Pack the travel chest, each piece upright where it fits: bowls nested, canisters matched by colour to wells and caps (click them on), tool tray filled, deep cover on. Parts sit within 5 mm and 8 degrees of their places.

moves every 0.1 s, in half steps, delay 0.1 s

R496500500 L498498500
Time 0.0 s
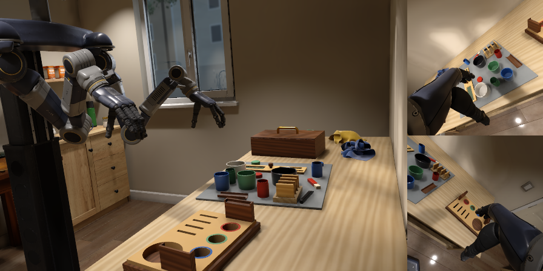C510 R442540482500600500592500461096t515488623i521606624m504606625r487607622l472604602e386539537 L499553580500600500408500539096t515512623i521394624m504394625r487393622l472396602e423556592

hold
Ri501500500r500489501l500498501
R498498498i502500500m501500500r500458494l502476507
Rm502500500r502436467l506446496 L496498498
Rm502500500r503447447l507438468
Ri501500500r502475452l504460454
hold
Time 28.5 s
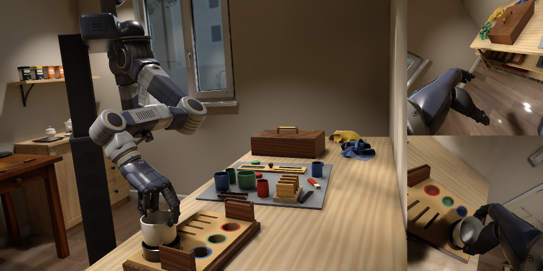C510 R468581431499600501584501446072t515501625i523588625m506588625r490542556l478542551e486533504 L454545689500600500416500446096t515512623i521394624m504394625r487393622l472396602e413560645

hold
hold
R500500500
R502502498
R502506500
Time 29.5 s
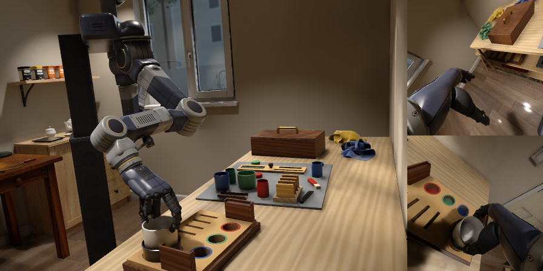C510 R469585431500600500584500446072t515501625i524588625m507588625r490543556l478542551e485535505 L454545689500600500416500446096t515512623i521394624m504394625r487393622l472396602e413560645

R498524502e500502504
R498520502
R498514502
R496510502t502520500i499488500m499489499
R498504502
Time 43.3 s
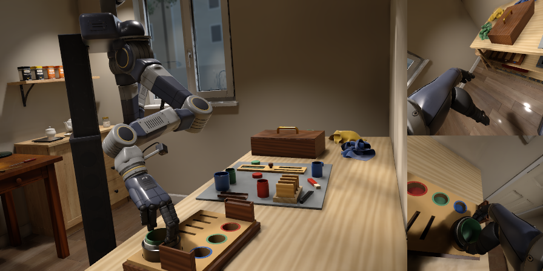C510 R468591431500600500567500426068t515504624i524587625m507586625r490543556l478542551e491533510 L454545689500600500416500446096t515512623i521394624m504394625r487393622l472396602e413559644

Rr500498506l500499503
Rr500499504l501499506
Rt500501500l500499504
R498490502r500500502
R498476506r500500502
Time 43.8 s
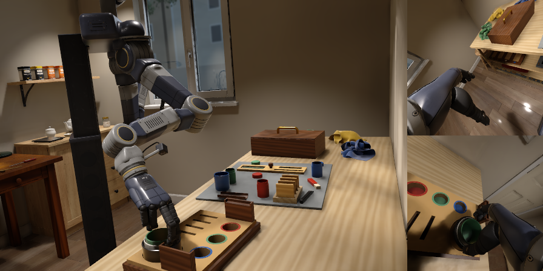C510 R468591431500600500567500426079t515500624i524594625m507593625r490541562l478539558e491533510 L454545689500600500416500446096t515512623i521394624m504394625r487393622l472396602e413560644

R505466520t500501500i499499500m500499500r500500504l501500501
R514464545t500507501i499496501m500497500r500500502
R523468571500502498500t500503500i500496500r500500502e533498562
R528472589t500505500i500497500e536498582
R531476598500502500500t500511500i500495500m500494500r500500498l500500498e533496598
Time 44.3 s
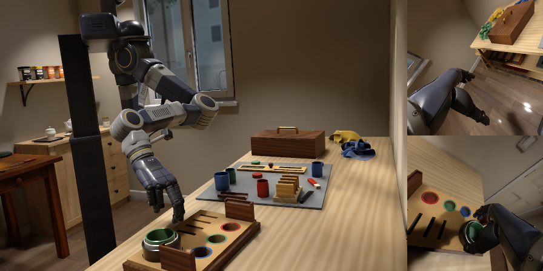C510 R472582443501600500566499425071t515504625i524590626m507591625r490540565l479539559e496533519 L454545689500600500416500446096t515512623i521394624m504394625r487393622l472396602e413559644

R533482600502504500500t500501500i500499500m500498500r500500501l500500501e529490606
R533486600t500497500m499500500l500500501e527482609
R533488600502502500500i500502500m500502500e523470611
R533492602502504500500e518456617
R533494602502504500500e510442621
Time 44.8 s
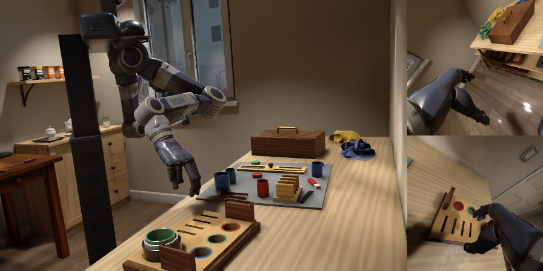C510 R482578471500600499564499423069t515505625i524589626m506589625r490540566l479539560e504529548 L454545689500600500416500446096t515512623i521394624m504394625r487393622l472396602e413560644

R533494602502504500500e498432622
R533496600e488422622
R533498600500502500500e474410619
R533500600500504500500
R533502600502504500500
